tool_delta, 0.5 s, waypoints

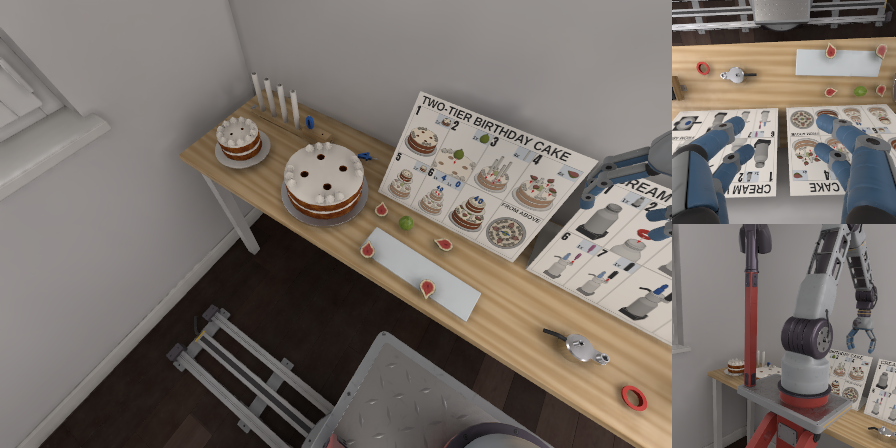R 449 378 251, 0 100 0, -82 0 57, 79, tips 18 -51 147, 18 44 147, -18 44 147, -18 -44 147. Base. Head 35 60. Camera 732, 0 86 50, 100 0 0

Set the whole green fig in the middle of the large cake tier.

R500500500500500500473t500517500i500489500m500489500r500511500 B499539500
